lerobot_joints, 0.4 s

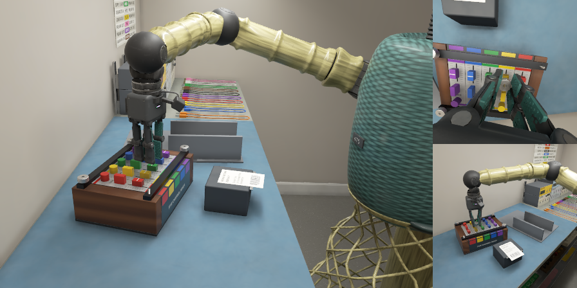R joints 108 15 79 86 -73 -86 -83, 771 106 161, 0 0 -100, 49 87 0, 20. Torso joints 572. Base. Camera 708 902 511, -11 -92 -38, -99 10 4
{"j1.pos": 107.6, "j2.pos": 15.4, "j3.pos": 79.5, "j4.pos": 85.8, "j5.pos": -72.8, "j6.pos": -85.9, "j7.pos": -82.8, "grip.pos": 18, "t1.pos": 572.1, "forward.pos": 0.0, "left.pos": 0.0, "turn_left.pos": 0.0}

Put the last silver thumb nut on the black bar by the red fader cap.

{"j1.pos": 105.4, "j2.pos": 8.7, "j3.pos": 82.2, "j4.pos": 80.7, "j5.pos": -74.2, "j6.pos": -86.9, "j7.pos": -108.8, "grip.pos": 0, "t1.pos": 571.5, "forward.pos": 0.0, "left.pos": 0.0, "turn_left.pos": 0.0}
